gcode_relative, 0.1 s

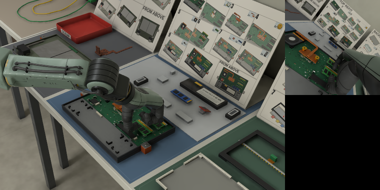R 582 -132 22, 0 -1 -100, 93 37 0, 11, tips 22 35 129, 24 77 131, 8 52 89, -13 48 79. Base. Camera 351 -1024 790, 21 79 -58, 96 -27 -3

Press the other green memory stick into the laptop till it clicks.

G91 G1 X0.0 Y0.0 Z0.0 A0.0 B0.0 C0.0 S8.3
